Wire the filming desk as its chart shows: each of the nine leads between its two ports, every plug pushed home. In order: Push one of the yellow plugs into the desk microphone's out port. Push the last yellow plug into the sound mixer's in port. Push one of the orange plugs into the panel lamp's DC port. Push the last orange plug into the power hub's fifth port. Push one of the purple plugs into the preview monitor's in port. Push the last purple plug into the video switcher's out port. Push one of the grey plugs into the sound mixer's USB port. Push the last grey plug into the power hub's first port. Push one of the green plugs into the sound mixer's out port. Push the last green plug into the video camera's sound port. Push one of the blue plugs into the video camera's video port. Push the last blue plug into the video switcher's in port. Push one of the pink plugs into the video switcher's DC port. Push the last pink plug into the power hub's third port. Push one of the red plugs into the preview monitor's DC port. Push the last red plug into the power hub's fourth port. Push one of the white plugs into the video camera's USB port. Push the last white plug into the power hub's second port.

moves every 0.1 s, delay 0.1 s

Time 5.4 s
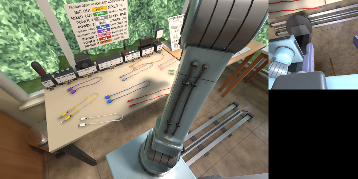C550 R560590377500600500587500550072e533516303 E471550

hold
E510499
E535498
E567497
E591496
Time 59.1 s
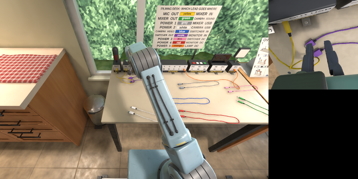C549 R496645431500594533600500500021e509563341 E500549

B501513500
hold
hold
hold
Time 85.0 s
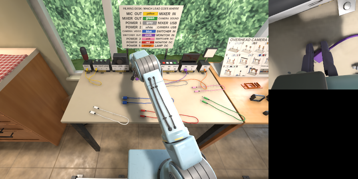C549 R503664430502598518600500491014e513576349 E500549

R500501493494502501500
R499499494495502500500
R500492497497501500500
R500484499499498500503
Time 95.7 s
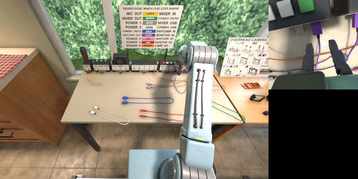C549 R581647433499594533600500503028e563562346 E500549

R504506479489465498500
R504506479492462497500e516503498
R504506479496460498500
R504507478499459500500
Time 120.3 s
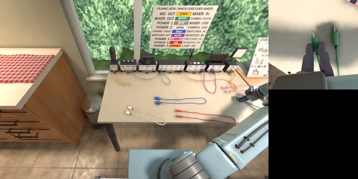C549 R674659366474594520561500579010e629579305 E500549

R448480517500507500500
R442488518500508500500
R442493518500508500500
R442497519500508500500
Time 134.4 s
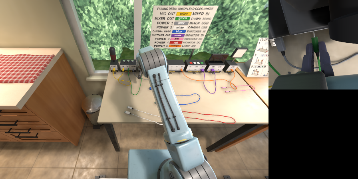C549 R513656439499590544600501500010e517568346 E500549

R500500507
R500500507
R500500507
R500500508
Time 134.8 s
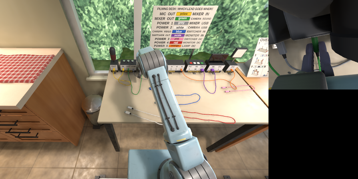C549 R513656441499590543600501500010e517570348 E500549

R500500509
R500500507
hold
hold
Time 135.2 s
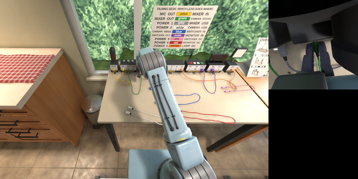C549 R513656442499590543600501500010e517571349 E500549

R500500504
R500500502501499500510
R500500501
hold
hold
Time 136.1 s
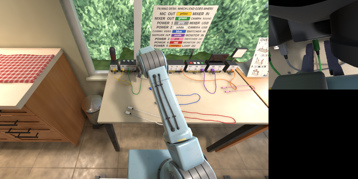C549 R513654441499590544600501501021e517570347 E500549

R499478478
R500482480
R500489486
R499496492
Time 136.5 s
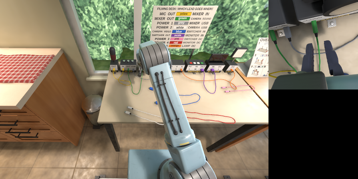C549 R512646434499590544600501501021e517559341 E500549

hold
hold
hold
B500498500
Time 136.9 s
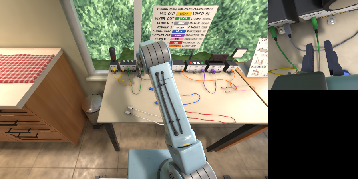C549 R512645431499590544600501501021e517557339 E500549

B500491500
B500478500
B500464500
B499452500
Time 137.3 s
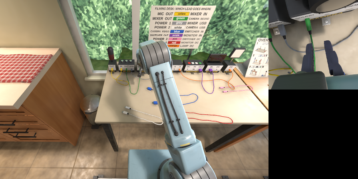C549 R513645431499590544600501501021e515557339 E500549

B499447499
B500447499
B500453500
B500463500
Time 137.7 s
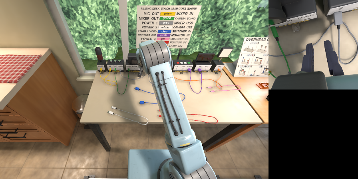C549 R512645431499590544600501501021e514557339 E500549

B500477500
B500491500
hold
hold
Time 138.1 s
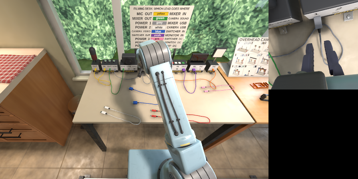C549 R512645431499590544600501501021e517557339 E500549

hold
hold
R499500499500499500500
R496500496499495500500
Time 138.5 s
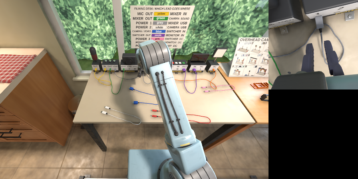C549 R512645431499590544600501501021e517557339 E500549

R493501491497490500504
R491502485495482499500
R489503479493475498508
R488503473493469498500
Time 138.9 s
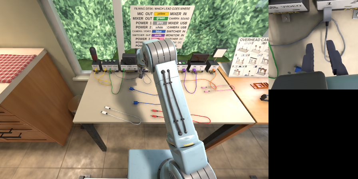C549 R509646426491592538598500522027e521555339 E500549

R486504469494465498500
R485504467498462499500
R485505467501462502500
R486505468503463505500
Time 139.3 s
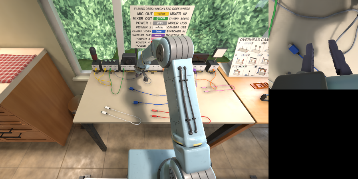C549 R502648413477594524572500569029e532551338 E500549

R486505470505466508500
R486509469504473508500
R487513470502481506500
R489513477501490503500
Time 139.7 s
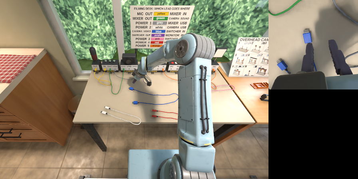C549 R496651399459590515535500594029e548550339 E500549

R493511486
R497506493
hold
hold
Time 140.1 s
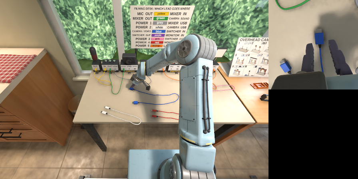C549 R494654393457589513529500596029e550551340 E500549

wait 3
R499501500
R498501500
hold
hold
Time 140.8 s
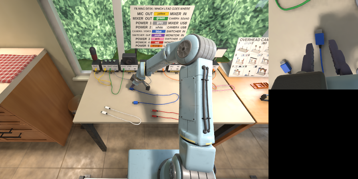C549 R493655393457589513529500596029e550551340 E500549

hold
R499508500500505500500
R497515500500509500500
R497518500500507500500
R499516500
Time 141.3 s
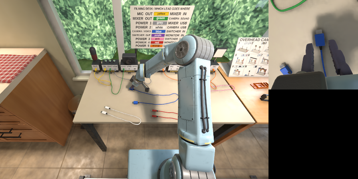C549 R493657394458589515534500594029e548553341 E500549

R501513501
R501509502500500500471
R501504502
hold
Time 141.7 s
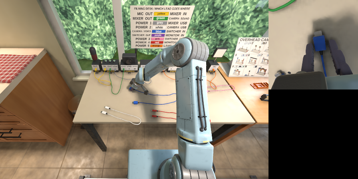C549 R493664394458589517538501592028e548556343 E500549

hold
hold
hold
R500499499
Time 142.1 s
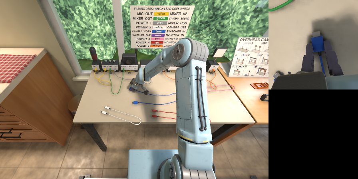C549 R493664394458589517538500592020e548556344 E500549

R500492499
R500482501500502500500
R501472508500508500500
R502467516500516500500
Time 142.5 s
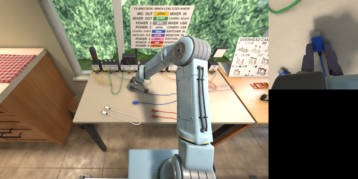C549 R493660394459589517539501592020e548554342 E500549

R503473527500528500500
R504484535500537500500
R503493538500539499500
R504498535500537499500
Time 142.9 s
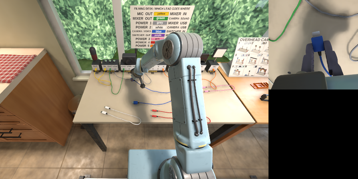C549 R495649407470589533576501565020e536547335 E500549

R504504536500537499500
R505509537500537499500
R502512538500531500500
R501513538501521500500
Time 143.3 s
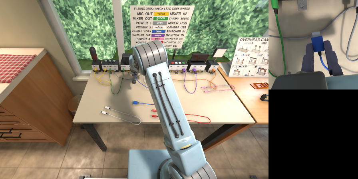C549 R497651423492590543599501515020e512554335 E500549

R502513534501511499500
R500510524500504499500e491528513
R500506514500501500500
hold
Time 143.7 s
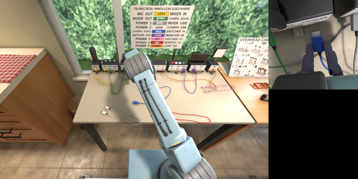C549 R497655435499590544600500500020e503570341 E500549

hold
hold
R500500500
R500499501
R501499504500501500500
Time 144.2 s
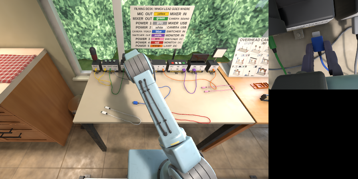C549 R497656437499590544600501500020e503571342 E500549

R502499505
R501500505
R500500505
R500501506
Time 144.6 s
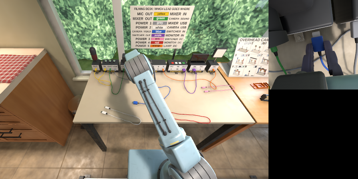C549 R497656439500590544600501499020e503573343 E500549

R500500506501500500500
R500500505
R500500506
R500500508
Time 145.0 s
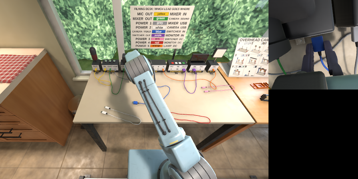C549 R497656441500590544600501499020e503575344 E500549

R500500509
R500500510
R500500508
hold
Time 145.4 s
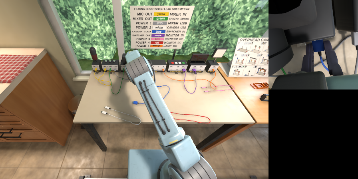C549 R497656442500590544600501499020e504577346 E500549

hold
R500500504
R500500502502499500510
R500500501501499500509
hold
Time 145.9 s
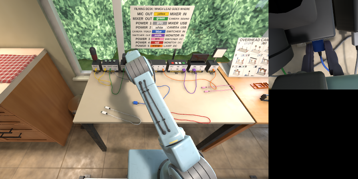C549 R497656442500590544600501499024e504576345 E500549

hold
R501499499
R500493496
R499485491
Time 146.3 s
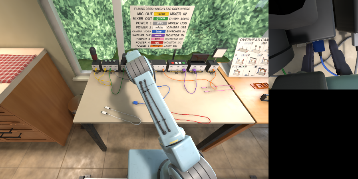C549 R497655442499590544600501500029e504576345 E500549

R498477480
R499476469499498499500
R502484460494488499500
R503494454489478499500
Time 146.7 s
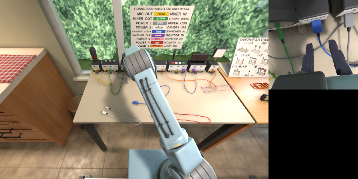C549 R497646431498590543600500504029e503564338 E500549

R505500451487473497500
R503503449487470496500
R504505446489466495500
R506505444492464496500
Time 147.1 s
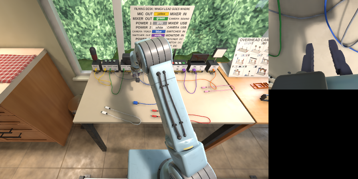C549 R498646409489597523590500544029e514550333 E500549

R505504442497464498500
R505504443500464501500
R504504445502466505500
R504504449504469508500e541485489
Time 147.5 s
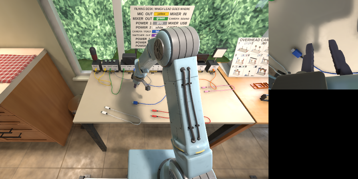C549 R501648384481597512554500584029e527540326 E500549

R504508455503476507500e534492493
R503513459502484505500e529498500
R502514470501491504500e521501504
R502511481e511503504
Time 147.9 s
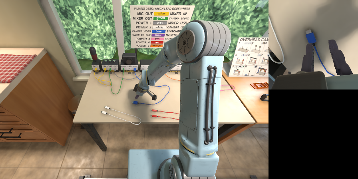C549 R502651367470595509526499596029e542535323 E500549

R501507490e504503503
Re501501501
hold
R500501501
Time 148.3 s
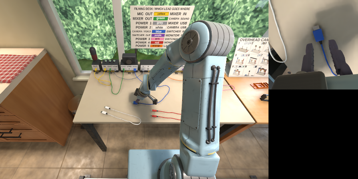C549 R503654361468594508524500597029e545536324 E500549

hold
R498506500500495500500
R496513500500489500500
R496518501499490500500
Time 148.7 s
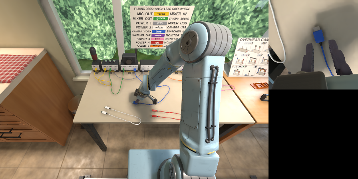C549 R502656362467594507518500598029e545537326 E500549

R498519501
R500515501500499500500
R501511502501499500471
R500506501
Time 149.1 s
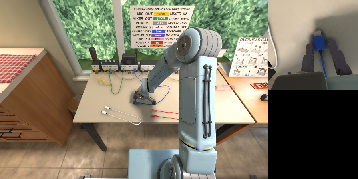C549 R501663362467594504512500599029e546543332 E500549

R500502501500500500500
hold
R500500500
R500492500
